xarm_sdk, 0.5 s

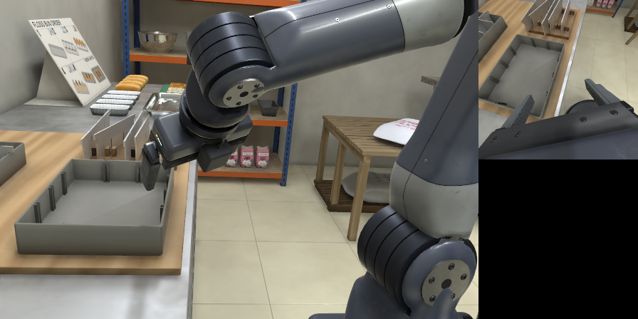R 356 -103 122, 18 -66 -73, -87 -45 19, 104. Base. Camera 347 441 329, -11 -94 -33, -99 9 7
arm.set_servo_cartesian([355.7, -103.4, 122.3, 165.3, -41.0, -52.8])
arm.set_gripper_position(803)
base.move(0.0, 0.0, 0.0)

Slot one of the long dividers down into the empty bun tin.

arm.set_servo_cartesian([403.2, -182.5, 174.3, 169.2, -41.8, -62.4])
arm.set_gripper_position(320)
base.move(0.0, 0.3, 0.0)
